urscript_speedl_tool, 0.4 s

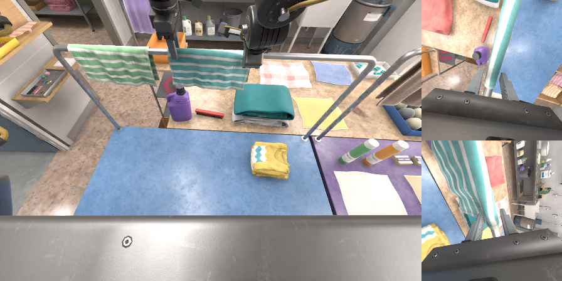R 120 292 512, 5 69 73, 4 -73 68, 36. L -117 289 530, 1 99 16, -6 16 -99, 36. Base. Head 0 58. Camera 1625, 0 85 53, 100 0 0

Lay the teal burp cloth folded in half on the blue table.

speedl(in_tool([0.000, 0.000, 0.000, -0.02, 0.00, 0.00]), a=5) # right
rq_move(181) # right
speedl(in_tool([0.000, 0.000, 0.000, 0.00, 0.00, 0.00]), a=5) # left
rq_move(180) # left
set_base([0.000, 0.000, 0.000])
set_head([0.00, 0.00])
